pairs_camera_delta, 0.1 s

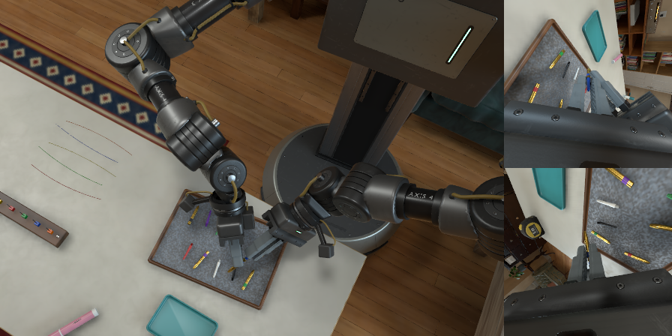R -29 185 961, 12 88 45, -2 -45 89, 6. L 4 172 956, -73 61 29, -59 -35 -73, 11. Camera 1033, 5 -44 -90

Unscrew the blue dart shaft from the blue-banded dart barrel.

R: position x=+0 y=+0 z=+0 grip=-6 | L: position x=+0 y=+0 z=+0 rotation rx=-24.6 ry=+21.1 rz=+9.8
